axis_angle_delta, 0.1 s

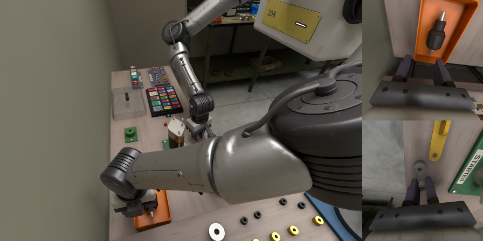R 320 -2 15, 0 0 -100, 95 30 0, 17. L 589 264 102, 0 0 -100, -100 4 0, 50. Base. Camera 542 468 591, -21 -69 -69, -96 27 3

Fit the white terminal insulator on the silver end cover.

right gripper: 0.0
left position: 0.0 0.0 0.0
